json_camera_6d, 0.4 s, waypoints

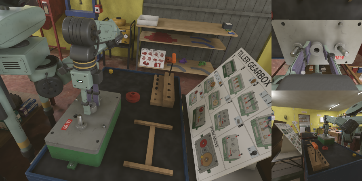R -157 50 558, -6 82 56, -17 55 -82, 38. Base. Camera 480, 6 -81 -58
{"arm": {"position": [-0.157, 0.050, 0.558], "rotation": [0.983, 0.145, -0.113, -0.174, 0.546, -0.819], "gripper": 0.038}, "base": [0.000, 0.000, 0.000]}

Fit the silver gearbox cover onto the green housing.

{"arm": {"position": [-0.157, 0.051, 0.558], "rotation": [0.983, 0.144, -0.113, -0.175, 0.546, -0.819], "gripper": 0.048}, "base": [0.000, 0.000, 0.000]}
